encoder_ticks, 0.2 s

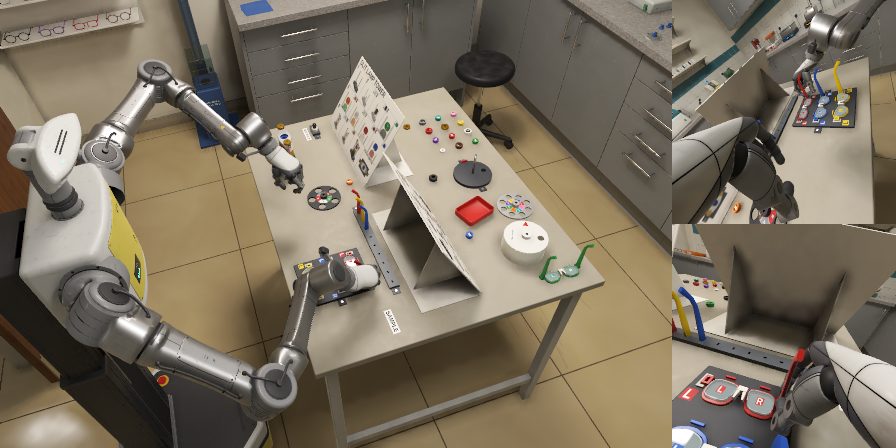R joints 44 35 -64 96 21 -55 89, 692 -61 30, 5 38 -92, 99 -10 1, 0, tips 18 39 121, 20 61 122, 7 49 68, -11 47 60. L joints 57 81 -74 126 64 -36 24, 568 270 153, 0 -1 -100, -72 70 0, 15, tips 16 -29 122, 18 -72 123, 7 -47 80, -11 -44 71. Torso joints 811. Base. Camera 411 -930 1298, 16 65 -74, 95 -31 -7
2546,2450,1323,3136,2282,1419,3063,0,18,39,121,20,61,122,7,49,68,-11,47,60,2696,2968,1201,3479,2779,1635,2319,15,16,-29,122,18,-72,123,7,-47,80,-11,-44,71,811,0,0,2048

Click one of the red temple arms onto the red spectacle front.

2544,2445,1319,3123,2281,1425,3060,0,19,46,119,21,55,119,7,48,68,-11,47,60,2699,2967,1201,3476,2783,1634,2316,15,16,-29,122,17,-71,123,7,-47,80,-11,-43,71,810,0,0,2048
